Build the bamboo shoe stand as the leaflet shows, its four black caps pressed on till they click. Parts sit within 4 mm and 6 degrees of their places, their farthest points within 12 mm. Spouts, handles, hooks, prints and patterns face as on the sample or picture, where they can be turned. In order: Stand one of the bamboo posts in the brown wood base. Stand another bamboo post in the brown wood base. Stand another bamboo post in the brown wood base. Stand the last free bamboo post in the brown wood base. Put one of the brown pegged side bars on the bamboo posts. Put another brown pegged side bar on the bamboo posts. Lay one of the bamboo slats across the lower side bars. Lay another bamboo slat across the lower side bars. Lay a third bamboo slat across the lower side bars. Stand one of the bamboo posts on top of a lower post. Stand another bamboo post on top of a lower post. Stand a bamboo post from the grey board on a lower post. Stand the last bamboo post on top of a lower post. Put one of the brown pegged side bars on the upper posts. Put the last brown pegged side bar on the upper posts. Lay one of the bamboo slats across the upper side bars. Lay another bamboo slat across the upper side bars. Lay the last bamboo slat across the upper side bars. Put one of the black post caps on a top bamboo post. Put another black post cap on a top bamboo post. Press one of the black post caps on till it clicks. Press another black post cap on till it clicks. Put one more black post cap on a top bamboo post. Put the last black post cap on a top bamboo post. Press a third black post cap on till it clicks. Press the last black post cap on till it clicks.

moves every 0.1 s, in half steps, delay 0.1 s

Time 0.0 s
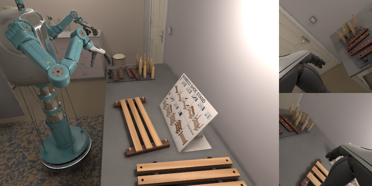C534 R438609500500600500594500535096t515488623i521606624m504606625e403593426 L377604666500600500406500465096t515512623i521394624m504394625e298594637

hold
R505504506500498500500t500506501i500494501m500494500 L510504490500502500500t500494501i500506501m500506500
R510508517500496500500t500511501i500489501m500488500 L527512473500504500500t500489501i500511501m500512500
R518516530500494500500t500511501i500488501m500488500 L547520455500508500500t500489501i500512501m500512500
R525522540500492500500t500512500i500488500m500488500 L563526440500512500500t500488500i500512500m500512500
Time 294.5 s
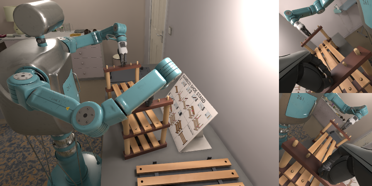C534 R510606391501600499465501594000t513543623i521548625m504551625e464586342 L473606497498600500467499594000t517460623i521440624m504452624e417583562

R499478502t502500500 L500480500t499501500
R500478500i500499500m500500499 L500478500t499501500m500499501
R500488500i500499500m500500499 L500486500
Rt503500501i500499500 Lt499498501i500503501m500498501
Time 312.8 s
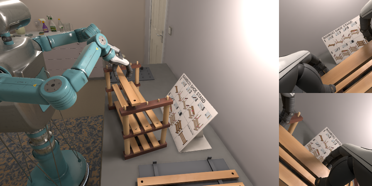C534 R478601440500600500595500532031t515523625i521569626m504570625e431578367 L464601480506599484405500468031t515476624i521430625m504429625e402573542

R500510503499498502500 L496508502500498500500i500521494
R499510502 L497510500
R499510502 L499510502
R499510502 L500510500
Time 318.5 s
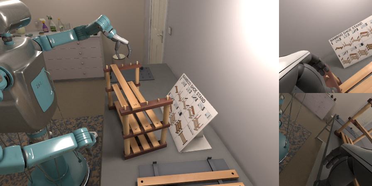C534 R442674383500600499505501600044t516518625i521576625m504576626e393602316 L477593492505599484406499466044t515483624i522424626m504424625e403569541

B530470508
B534465510
B539460511
L501500498 B543457512
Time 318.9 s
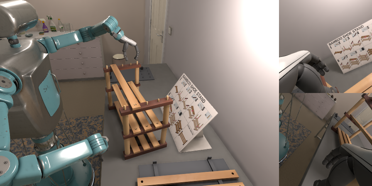C534 R459674375500600499503501600044t516518625i521576625m504576626e410602307 L491593485505599484407499464044t515483624i522424626m504424625e415569532

B545455513
B546453514
B547453514
B546454513
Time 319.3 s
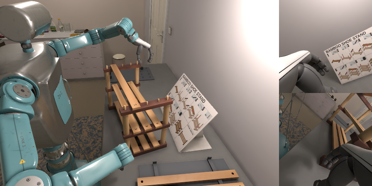C534 R484674363500600499499501600044t516518625i521576625m504576626e438602294 L512593475506599485408499460044t515483624i522424626m504424625e434569518

B544455513
B542458512
B538462511
B533467510
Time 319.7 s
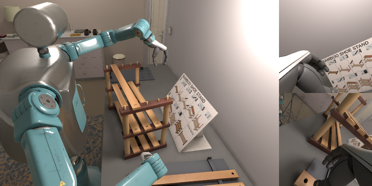C534 R510674352500600499495501600044t516518625i521576625m504576626e467602282 L533593465506599485410499456044t515483624i522424626m504424625e454569506

B527472508
B521478506
B515485504
B508492502
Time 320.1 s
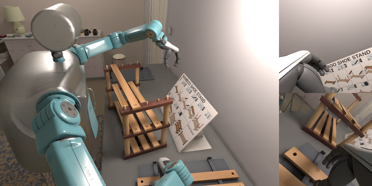C534 R527674346500600499492501600044t516518625i521576625m504576626e485602274 L547593459507599485411499454044t515483624i522424626m504424625e466569498

hold
hold
hold
hold
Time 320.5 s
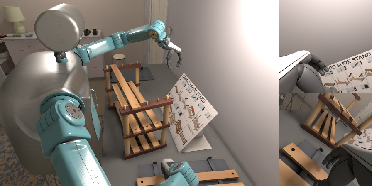C534 R529674345500600499492501600044t516518625i521576625m504576626e488602273 L549593459507599485411499454044t515483624i522424626m504424625e468569497

hold
hold
hold
R521502505
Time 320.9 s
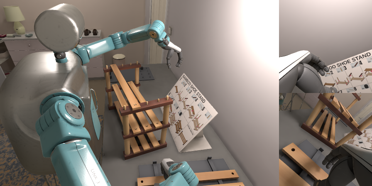C534 R529674345500600499492501600044t516518625i521576625m504576626e488602273 L549593459507599485411499454044t515483624i522424626m504424625e468569497

R546502511
R570504516
R586504518
R592504520
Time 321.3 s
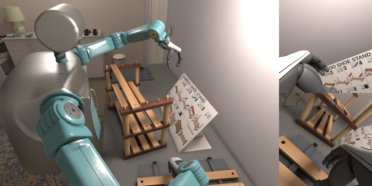C534 R540675348500600500492500600044t516518625i521576625m504576626e493606278 L549593458507599485411499454044t515483624i522424626m504424625e468569497

R588506519
R565512515
R540516509501500498500
R518512503
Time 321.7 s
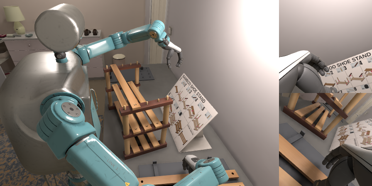C534 R556677351500600500492500600044t516518625i521576625m504576626e502611292 L549593459507599485411499454044t515483624i522424626m504424625e468569497

hold
R500502500
hold
R500504500
R500516500
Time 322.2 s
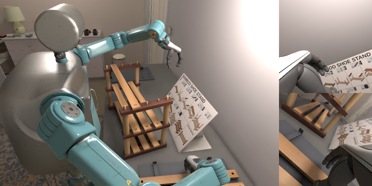C534 R558678352500600500492500600044t516518625i521576625m504576626e503612294 L549593458507599485411499454044t515483624i522424626m504424625e468569497

R498532499
R498536499
R500532500
R500518500
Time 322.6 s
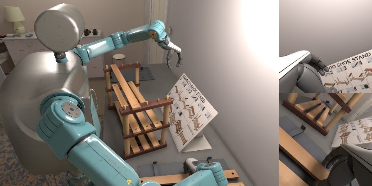C534 R557683351500600500492500600044t516518625i521576625m504576626e503614296 L549593458507599485411499454044t515483624i522424626m504424625e468569497

hold
hold
Rt500503500i500498501m500497500 Lt500502500i500498500m500498500
Rt500506500i500496501m500495500
R500500500499500502500i500495500m500495500
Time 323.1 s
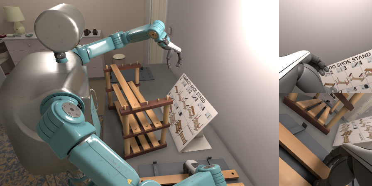C534 R557686351500600500492500600043t516518625i521576625m504576625e503615297 L549593458507599485411499454044t515483624i522424626m504424625e468569497

Rt500505500i500493500m500499500
Rt499502500i500493500m500501500
Rt500505499i500496499m500497499
Rt501516496i500491497m500494498
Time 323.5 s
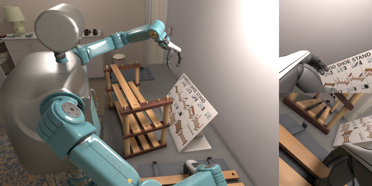C534 R557686351500600500492500600035t516522625i521571626m504573626e503615298 L549593459507599485411499454047t515484624i522422626m504422625e468569497

Rt502527492i499485495m500490497
Rt502528491i499483495
Rt502528491i499482495m500490497
hold
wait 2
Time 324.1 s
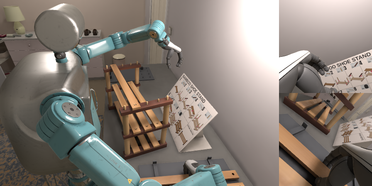C534 R557686351500600500492500600031t515524624i521570625m504571625e503615298 L549593458507599485411499454047t515484624i522422626m504422625e468569497

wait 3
R500496500
R500476500e502482487 L500498500
R500448500 L500494500
R500420500 L500490500
R500402500 L498490499
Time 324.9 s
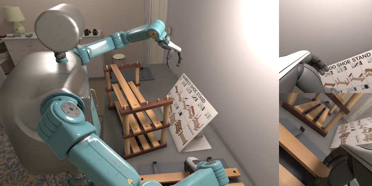C534 R557678352500600500492500600031t515524624i521571625m504571625e504612295 L549592458507599485411499454047t515484624i522422626m504422625e468569497

R503392500 L498488499
R500390500500500500500 L498488499
R500388500 L498486499
R500390500e508454486 L497486498
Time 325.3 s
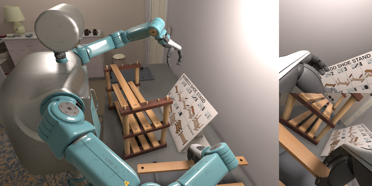C534 R557655351500600499492501600031t515524624i521571625m504571625e504604289 L549590458507599485411499454047t515484624i522422626m504422625e469568496

R502390501 L494486495
R500390500 L493486493
R500390500 L490488490
R500392500 L487490488
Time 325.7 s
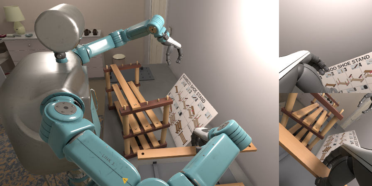C534 R557632352500600500492500600031t515524624i521571625m504571625e506595287 L548586457507599485411499454047t515484624i522422626m504422625e469566496

R499392504 L485492487500502500500
R499392509 L485494487
R499398522500504500500e519456521 L483496485
R495412534500510500500 L483498485500502500500
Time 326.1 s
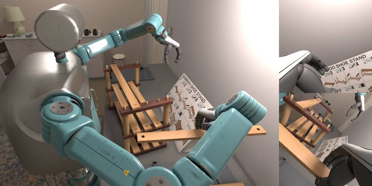C534 R557609353500600500492500600031t515524624i521570625m504571625e509587290 L544585454507599485411499455047t515484624i522422626m504422625e468566496

R493438540500520500500 L483500485
R493460540500532500500 L483502485
R495474541500536500500 L483500483
R496480544500538500500 L483500483500502500500
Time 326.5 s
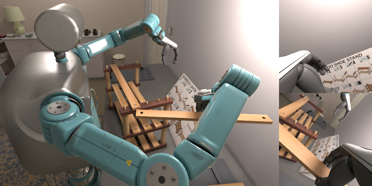C534 R556597361500600499510501600031t515524624i521570625m504571625e511581293 L541585451507599485411500455047t515484624i522422626m504422625e468566496

R493486547500538500500 L483500485
R492490549500538500500 L485500487
R492494551501538498500 L485500487
R493496554501538498500 L485500487
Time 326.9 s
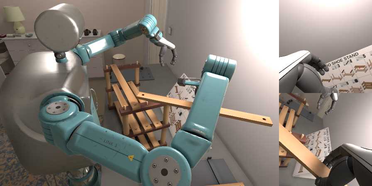C534 R554594371500600499537501593031t515524624i521570625m504571625e513579295 L537585448507599485410500456047t515484624i522422626m504422625e468565496

R493498554502538501500 L487500488500502500500
R492500556502538501500e515484533 L488500489
R492500556500538500500e516482539 L490500490
R492498556500538500500e517484545 L490500490
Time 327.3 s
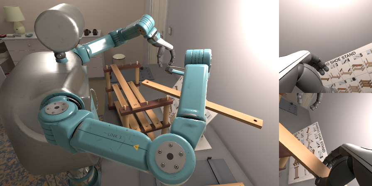C534 R553594383499600499561501579031t515524624i521570625m504571625e516576301 L535585445507599485410500457047t515484624i522422626m504422625e468565496

R492498556500538500500e516482549 L491500491
R493500554500538500500 L490500493
R493498554501536498500 L492498494
R492498551501534498500 L495500494
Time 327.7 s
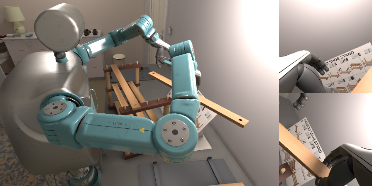C534 R551594396500600500583501556031t515524624i521570625m504571625e520572315 L532585443507599485410500457047t515484624i522422626m504422625e468565496

R493498540500528500500 L496500495
R496500529500520500500 L495500496500502500500
R497500515500510500500
hold
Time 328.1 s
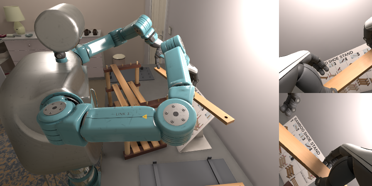C534 R550594403500600500590501543031t515524624i521570625m504571625e521570323 L532585442507599485409500458047t515484624i522422626m504422625e468565496

R500498500 L501500498
hold
hold
B497505499
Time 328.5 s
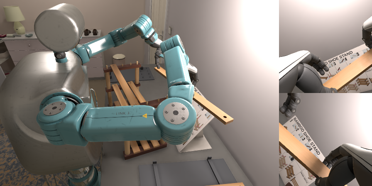C534 R550594403500600500590501543031t515524624i521570625m504571625e521570324 L532585442507599485409500458047t515484624i522422626m504422625e468565496

B491514497
B484523495
B479531493
B474539492
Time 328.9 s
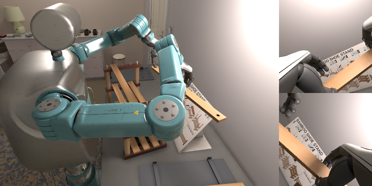C534 R544594407499600500591501542031t515524624i521570625m504571625e516570327 L526585446506599485409500459047t515484624i522422626m504422625e464565500

B471545491
L498500503 B468549489
B466552488
B464554489
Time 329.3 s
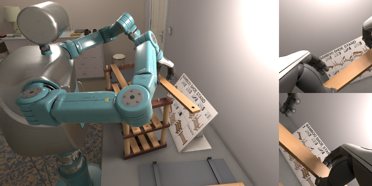C534 R526594419499600500592501539031t515524624i521570625m504571625e496570339 L509585459506599485408500461047t515484624i522422626m504422625e450565513

B465553489
B466551489
B469548489
B472543491
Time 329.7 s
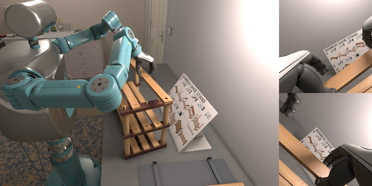C534 R505594433500600500593501536031t515524624i521570625m504571625e473570354 L490585474506599484406500465047t515484624i522422626m504422625e433565530

B476536492
B481528494
B487520496
B493511498
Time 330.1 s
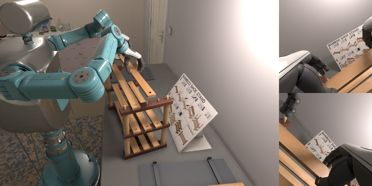C534 R492594443500600500594500534031t515524624i521570625m504571625e457570366 L478585484506599484406500467047t515484624i522422626m504422625e421565543

hold
hold
hold
hold
